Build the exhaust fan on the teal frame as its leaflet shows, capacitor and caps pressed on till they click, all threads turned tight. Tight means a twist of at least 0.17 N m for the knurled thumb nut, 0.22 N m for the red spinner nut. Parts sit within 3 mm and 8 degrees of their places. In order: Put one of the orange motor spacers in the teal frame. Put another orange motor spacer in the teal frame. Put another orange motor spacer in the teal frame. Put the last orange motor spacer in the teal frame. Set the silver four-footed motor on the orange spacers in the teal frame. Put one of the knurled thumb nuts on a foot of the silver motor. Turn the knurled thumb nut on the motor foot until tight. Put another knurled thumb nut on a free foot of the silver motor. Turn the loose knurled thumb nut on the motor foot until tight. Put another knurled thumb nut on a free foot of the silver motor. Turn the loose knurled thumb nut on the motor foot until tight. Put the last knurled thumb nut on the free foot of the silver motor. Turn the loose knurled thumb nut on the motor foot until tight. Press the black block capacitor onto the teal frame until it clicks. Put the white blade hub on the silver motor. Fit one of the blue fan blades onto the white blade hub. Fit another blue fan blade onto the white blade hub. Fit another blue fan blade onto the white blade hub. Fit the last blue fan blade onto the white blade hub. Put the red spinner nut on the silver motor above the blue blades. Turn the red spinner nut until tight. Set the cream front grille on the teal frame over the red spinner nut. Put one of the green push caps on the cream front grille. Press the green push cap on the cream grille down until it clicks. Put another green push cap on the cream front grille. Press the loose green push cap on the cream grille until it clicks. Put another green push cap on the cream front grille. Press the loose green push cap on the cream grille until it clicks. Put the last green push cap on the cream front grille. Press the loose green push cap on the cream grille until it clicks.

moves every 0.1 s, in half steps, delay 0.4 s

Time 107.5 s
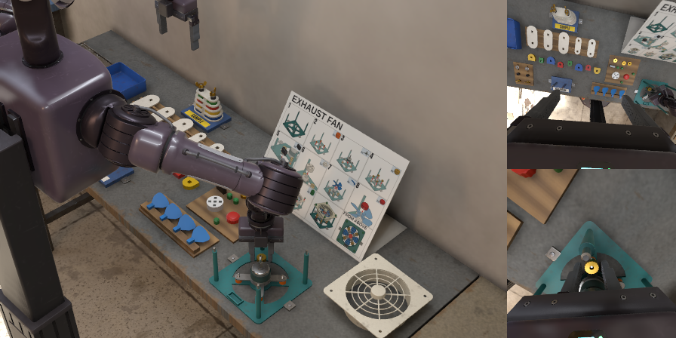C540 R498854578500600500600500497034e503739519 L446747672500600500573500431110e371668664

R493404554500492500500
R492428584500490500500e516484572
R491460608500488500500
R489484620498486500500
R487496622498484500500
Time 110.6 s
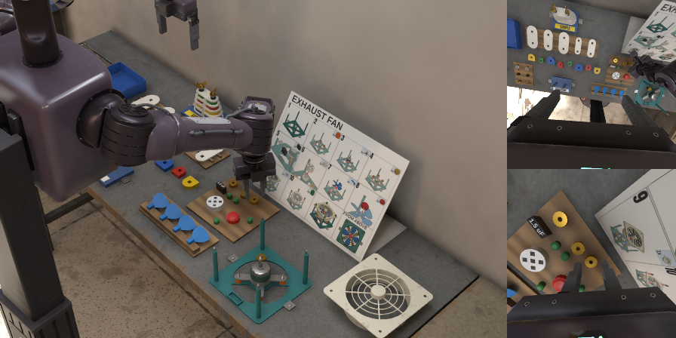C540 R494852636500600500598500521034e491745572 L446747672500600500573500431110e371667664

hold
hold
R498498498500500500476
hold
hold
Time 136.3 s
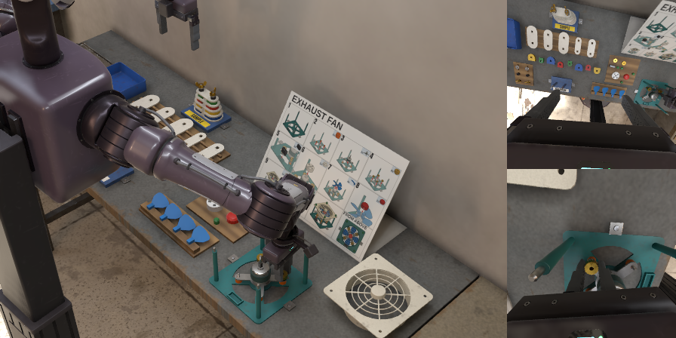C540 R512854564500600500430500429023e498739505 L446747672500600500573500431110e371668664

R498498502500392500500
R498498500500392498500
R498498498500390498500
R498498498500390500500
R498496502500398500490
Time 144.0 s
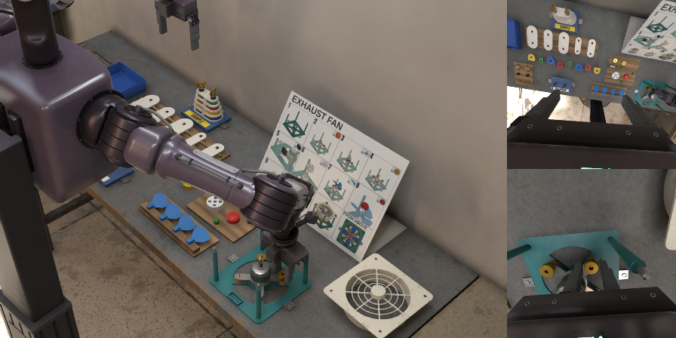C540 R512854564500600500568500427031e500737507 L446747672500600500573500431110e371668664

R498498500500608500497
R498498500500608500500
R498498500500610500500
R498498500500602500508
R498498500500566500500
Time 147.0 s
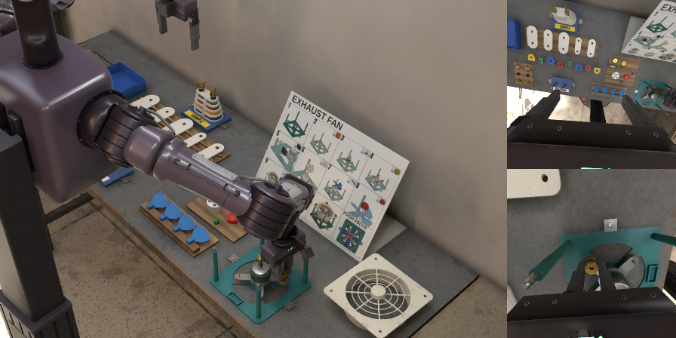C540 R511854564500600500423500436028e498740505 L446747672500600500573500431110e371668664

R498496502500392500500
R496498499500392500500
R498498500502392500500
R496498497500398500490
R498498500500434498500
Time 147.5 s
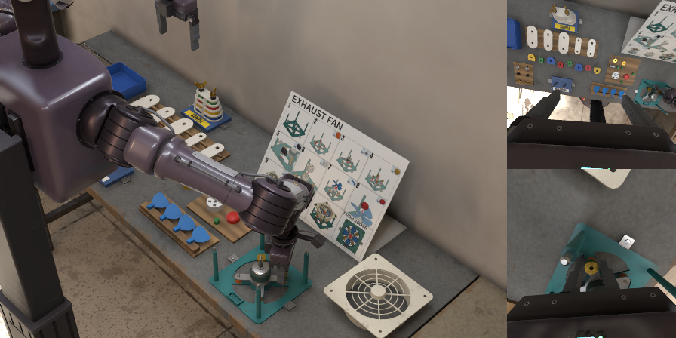C540 R512854564500600500485500401031e499738506 L446747672500600500573500431110e371668664

R496498501500478500500
R498498500500538500500
R498498500500586500500
R498498500500606500500e500504502
R498498500500608500497
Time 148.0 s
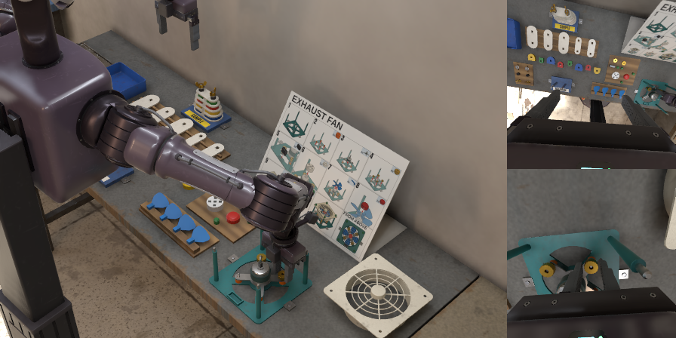C540 R511854564500600500568500427030e500737507 L446747672500600500573500431110e371668664

R498498500500608500500
R498498500500610500500
R498498500500610500500
R498496500500602500508
R498496500498566500500
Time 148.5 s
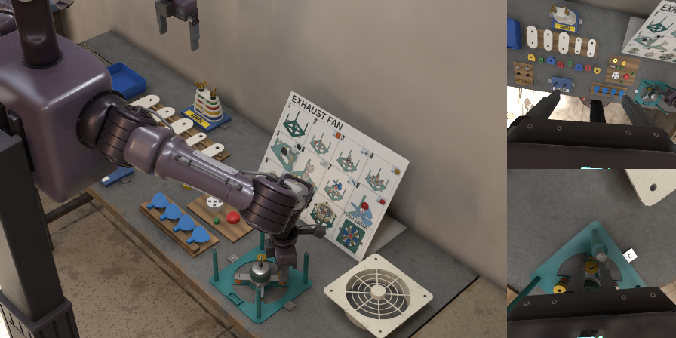C540 R511854564500600500503500400023e499738506 L446747672500600500573500431110e371668664

R498496500498520500500
R498496500500462500500
R496498497500414500500
R496498499500394500500e508490512
R496498499500398500490
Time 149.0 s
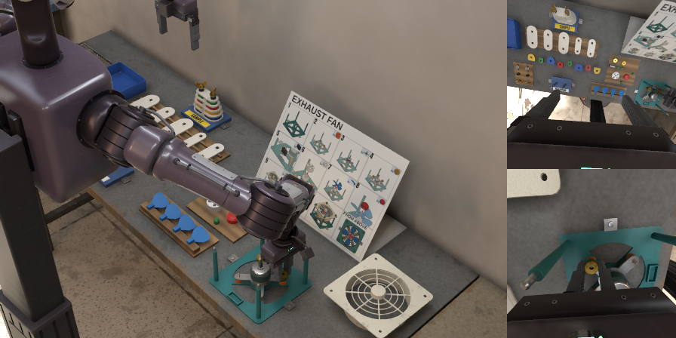C540 R511854564500600500423500436023e498740505 L446747672500600500573500431110e371668664

R498498502502434498500
R496500499500478500500
R496498499500538500500
R498498502500586500500
R498498500500606500497
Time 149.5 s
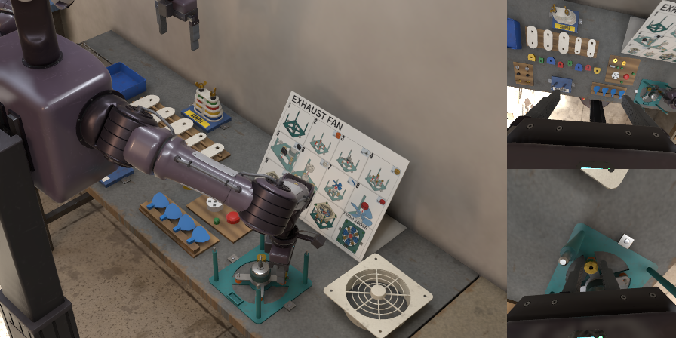C540 R512853564500600500483500401031e499738506 L446747672500600500573500431110e371668664

R498498500500602500508
R498498500500566500500
R498498500500528500500
R498498500500508500500
hold
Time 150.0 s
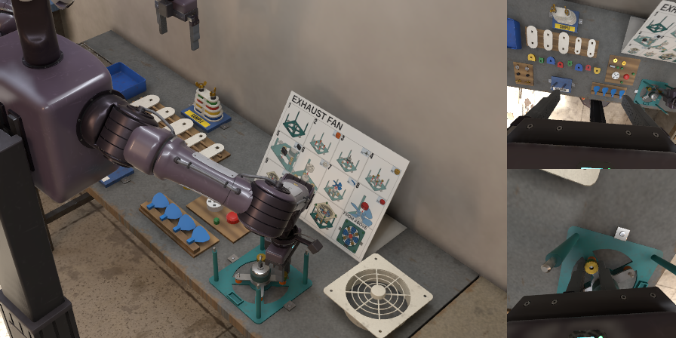C540 R512854564500600500444500417023e499739505 L446747672500600500573500431110e371668664

hold
R496498499
hold
hold
R496498499500454500500
R498498500500408498500
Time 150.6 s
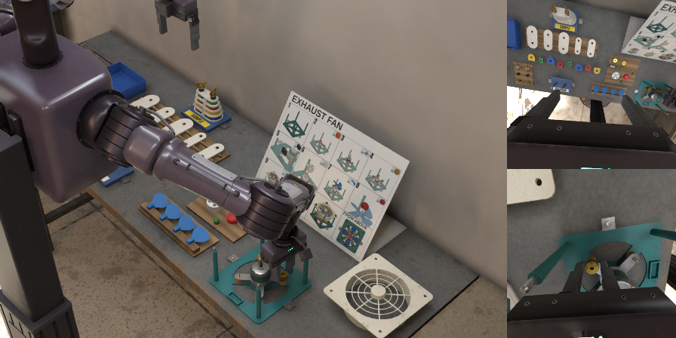C540 R512854564500600500421500438031e498740505 L446747672500600500573500431110e371668664

R498498500500394498500e508490512
R498498500500392500500
R498496502500392500500
R496498499500392500500
R498498500500390498500
R496498499500398498469
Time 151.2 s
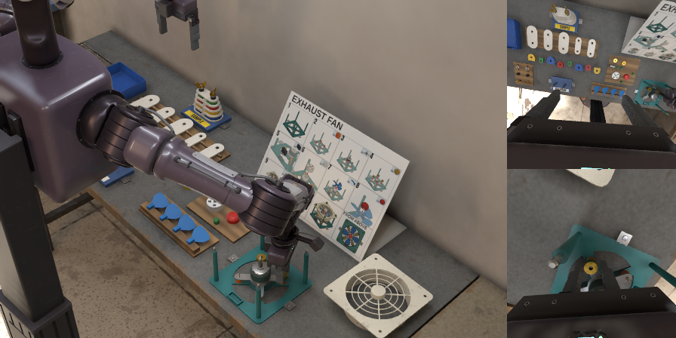C540 R512854563500600500475500403031e499738505 L446747672500600500573500431110e371668664

R498498500500434500500
R498498500500472500500
R496498499500492500500
hold
R498498500
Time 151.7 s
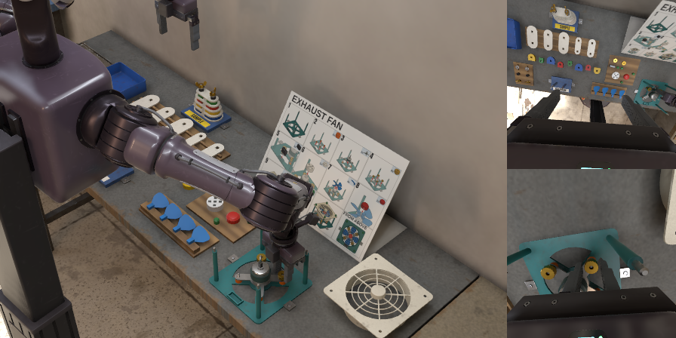C540 R511854564500600500566500425031e500737506 L446747672500600500573500431110e371668664

hold
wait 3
R498498500500518500500
R498498500500538500500
R498498500500544500500
R498498500500544500500
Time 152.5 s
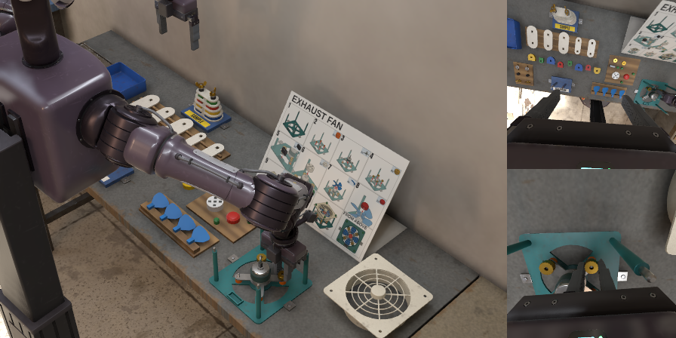C540 R512854564500600500571500429022e500736507 L446747672500600500573500431110e371668664

R498498500500544500500
R498498500500542500500
R498498500500532500500
R498498500500522500500
R498498500500516500500
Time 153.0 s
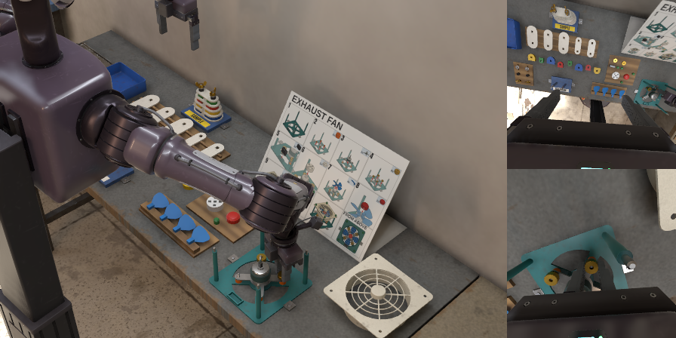C540 R511854564500600500542500409022e500737506 L446747672500600500573500431110e371668664

R498498500500516500500
R498498500500516500500
R498498500500516500500
R498498500500500500500
hold
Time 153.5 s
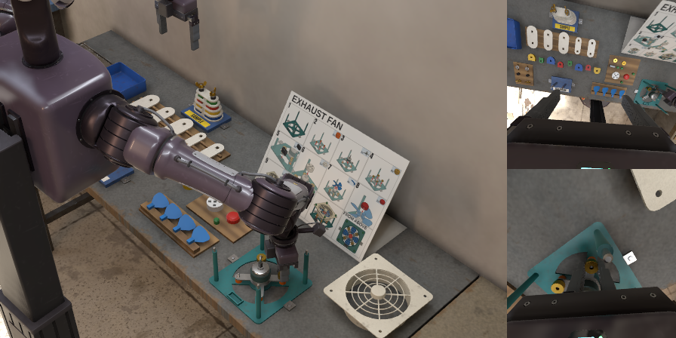C540 R511854564500600500519500402022e499738506 L446747672500600500573500431110e371668664

hold
hold
hold
R498498500500502500500
R498498500500516498500
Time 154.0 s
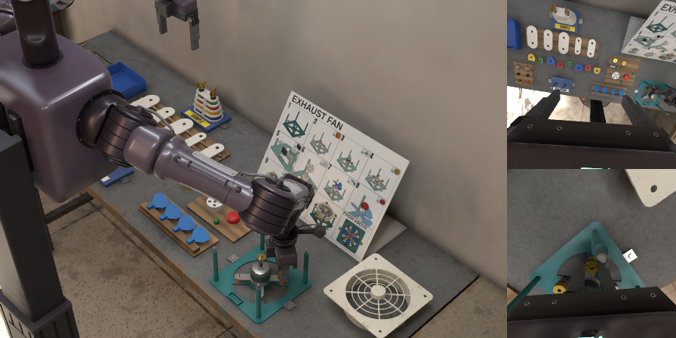C540 R512854564500600500514500401022e499738506 L446747672500600500573500431110e371668664

R498498500500534498500
R496498499500544500500
R496498499500544500500
R496498499500540500500
R498498500500536500500
R498498500500528500500
R498498500500518500500
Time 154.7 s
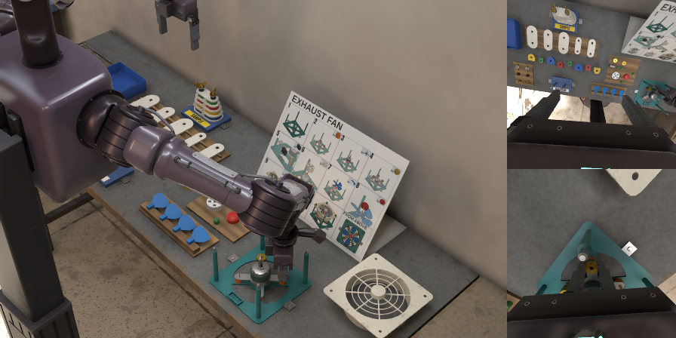C540 R512854564500600500491500400022e499738505 L446747672500600500573500431110e371668664

hold
hold
R496498499500504498511
hold
R496498499500502500500
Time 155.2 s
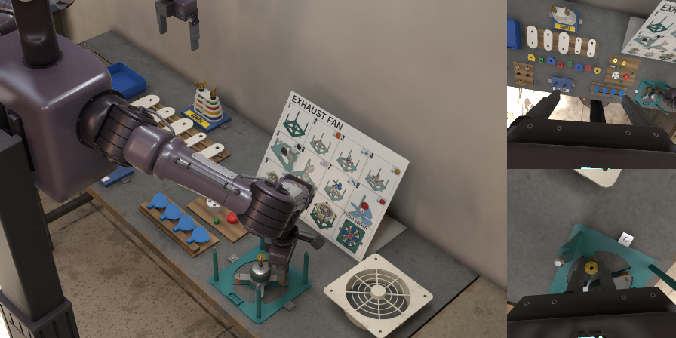C540 R512854564500600500468500405023e498739505 L446747672500600500573500431110e371668664

hold
hold
hold
hold
hold
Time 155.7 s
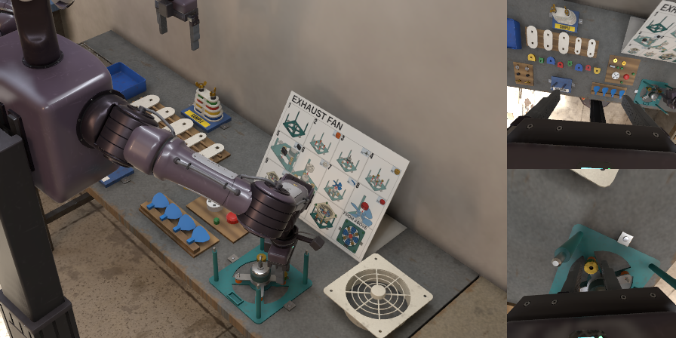C540 R512854564500600500467500406034e498739505 L446747672500600500573500431110e371668664

R498484502
R497468506
R499456528500496500500
R500456557500494500500
R502468592500492500500
R504484614498490500500
R501494624498488500500e515530614
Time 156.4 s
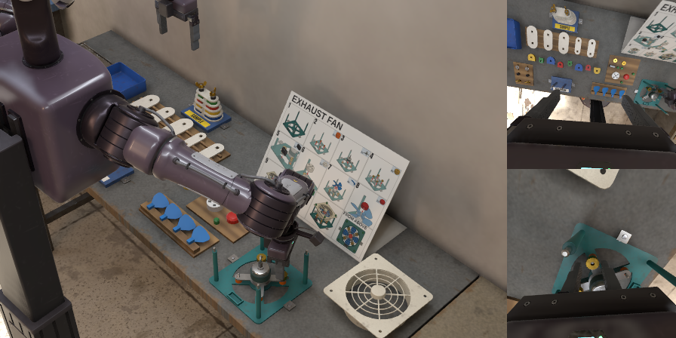C540 R511849565500600500467500406034e498738504 L446747672500600500573500431110e371668664

R493498623500488500500e508524617
R481498621500488500500
R466496616500486498500
R451496609500486498500
R439498605500488500500
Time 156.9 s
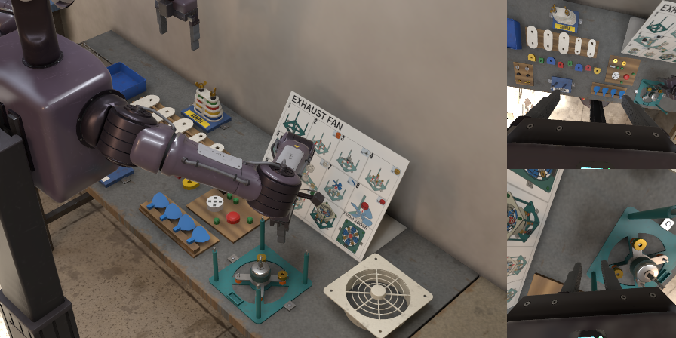C540 R512844593500600500476500403034e502743523 L446747672500600500573500431110e371668664

R430500601500490500500
R426502597500490498500
R435510582500490498500
R446520564502490500500
R467528537
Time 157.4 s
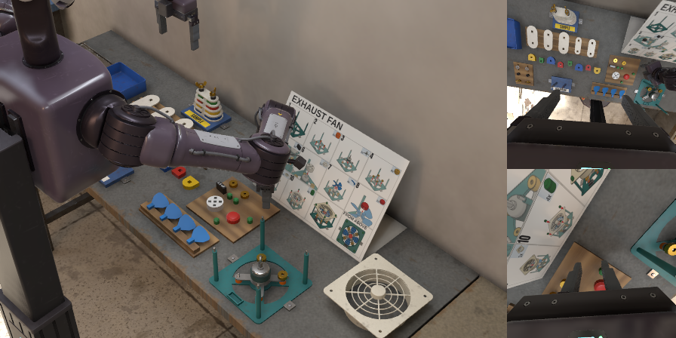C540 R501844624499600500488499401034e499748553 L446747672500600500573500431110e371668663

R485528516
R496516501
hold
R501500496
hold
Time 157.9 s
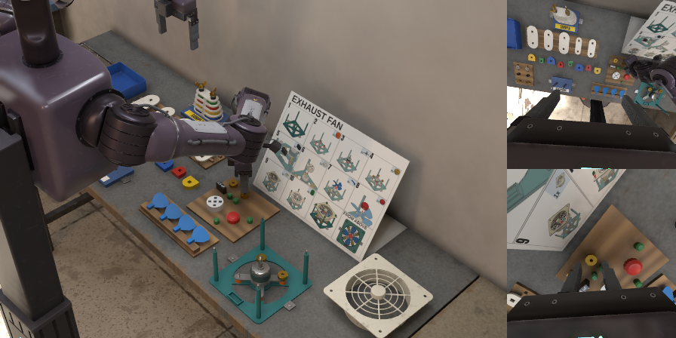C540 R487849642500600500495500400034e487751573 L446747673500600500573500431110e371668663

R498500498
R498510498
R499524496
R499524496
R499518496
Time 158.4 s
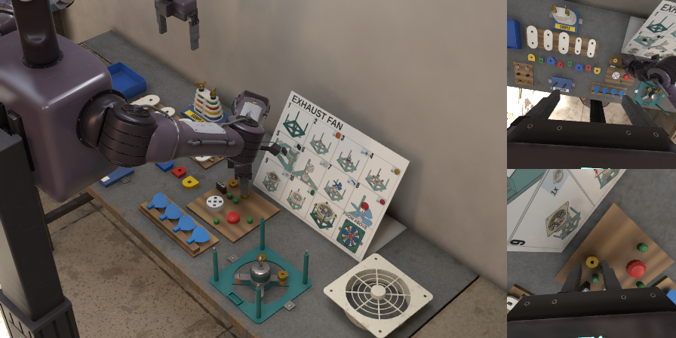C540 R487851642500600500495500400034e486752574 L446747672500600500573500431110e371668663

R498512498
R498508498
hold
hold
R498498498500500498476
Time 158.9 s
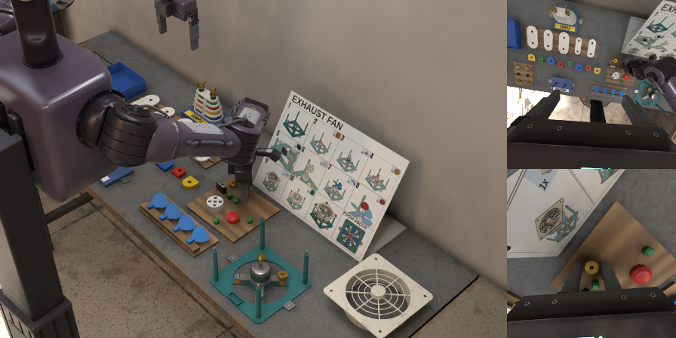C540 R487857642500600500495500400034e483754575 L446747672500600500573500431110e371668663

hold
hold
hold
hold
hold
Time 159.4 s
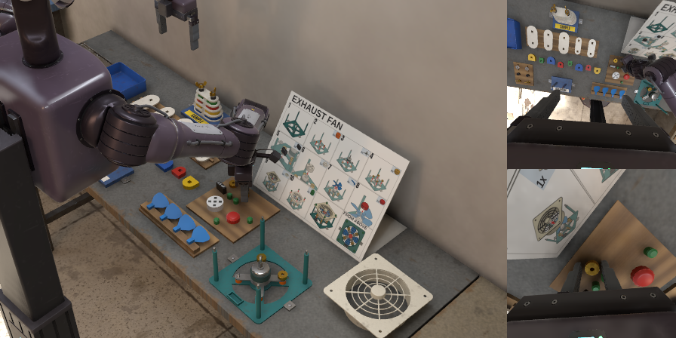C540 R487858642500600500495500400034e483755576 L446747672500600500573500431110e371668663

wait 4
R499498496
R499498494
hold
hold
hold
R498482498
R498464498
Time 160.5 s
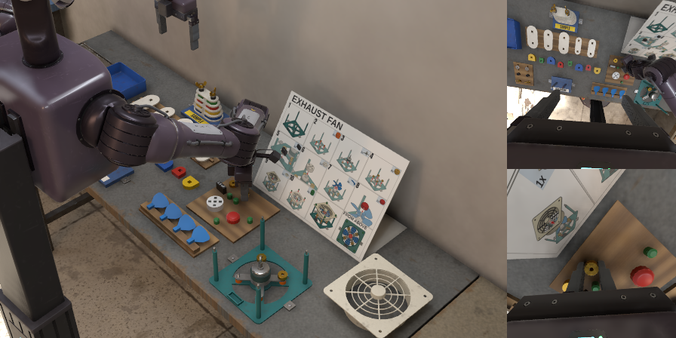C540 R487858642500600500495500400023e483755575 L446747672500600500573500431110e371668663

R497440493
R498420487500502502500
R499402471500506502500e544454471
R498398451500512500500e554438461
R497422422498520500500e557432441
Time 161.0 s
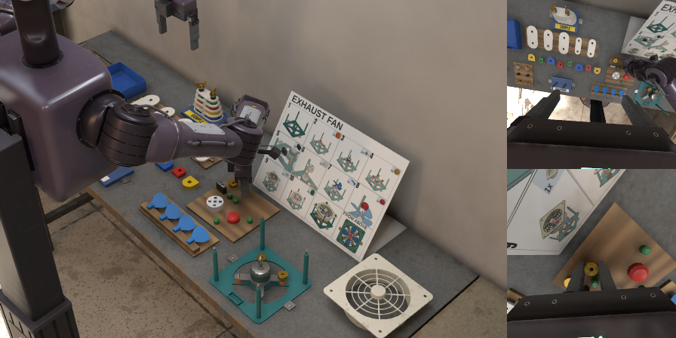C540 R487852642501600500495500400023e485753574 L446747673500600500573500431110e371668663

R496452396498524502500e553434426
R495478379498528502500e544446412
R495494375500530502500e531466402
R495500375500530502500
R497500376500530502500
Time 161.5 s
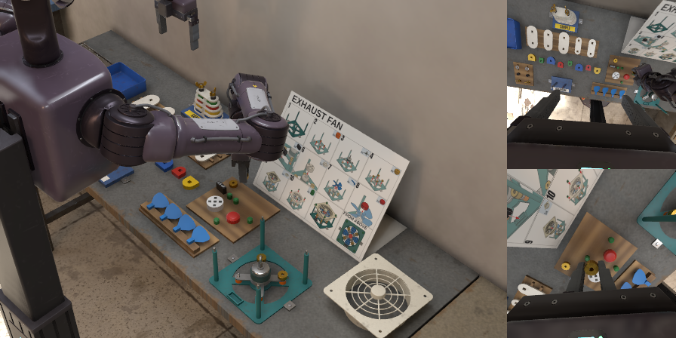C540 R487830629501600500484501401023e499740562 L446747672500600500573500431110e371667664

R501500378500530500500
R504500381498530500500
R513500380498530500500
R521500382500530500500
R526506385500528500500
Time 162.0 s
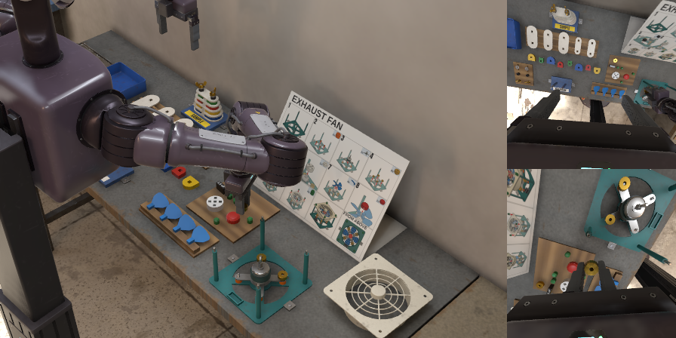C540 R487828595500600501457501410023e506732532 L446747672500600500573500431110e371667664

R531518392500528500500
R528550411498522500500
R520576434498516500500
R512576464500510500500
R504562487
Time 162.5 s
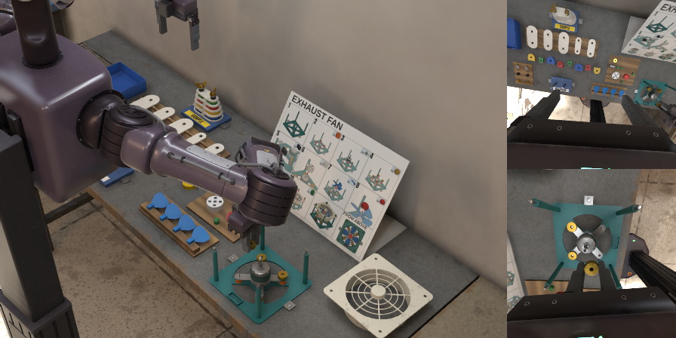C540 R493829563500600500433500426023e499726500 L446747672500600500573500431110e371668664

R498544498
R496526499
R496512497
R496502499
hold
